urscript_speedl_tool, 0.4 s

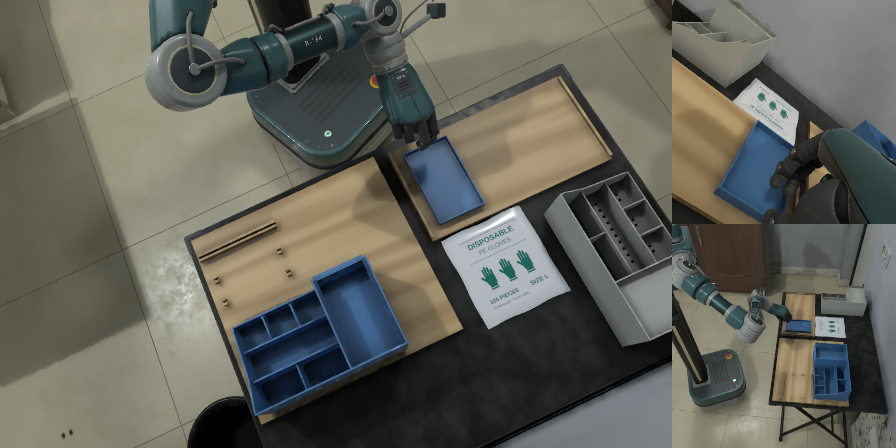R 57 936 452, 10 97 -23, 39 -25 -88, 18, tips 15 31 125, 24 63 126, 6 63 125, -10 40 66, -22 39 59. Base. Camera 1004, -10 95 29, 99 10 0

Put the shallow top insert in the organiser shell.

speedl(in_tool([0.017, -0.009, 0.000, 0.03, -0.01, 0.00]), a=5)
rq_move(207)
set_thumb([0.000, 0.000, 0.000])
set_index([0.000, 0.000, 0.000])
set_middle([0.000, 0.000, 0.000])
set_ring([0.000, 0.000, 0.000])
set_little([0.000, 0.000, 0.000])
set_base([0.000, 0.000, 0.000])
